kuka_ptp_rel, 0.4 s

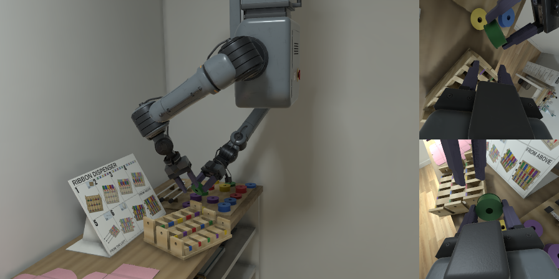R joints 4 65 -65 106 0 9 31, 319 -183 136, 41 74 -53, 87 -49 0, 56. L joints 58 3 -91 72 -71 0 76, 330 -99 162, -39 -29 -88, -89 -15 44, 44. Torso joints 762. Base. Camera -230 1409 677, 29 -94 -20, -96 -29 -3

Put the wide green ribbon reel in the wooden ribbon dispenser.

R: GRIP(46.4)
L: PTP_REL {A1 -2.96, A2 0.56, A3 4.75, A4 0.72, A5 0.83, A6 -3.13, A7 14.60}
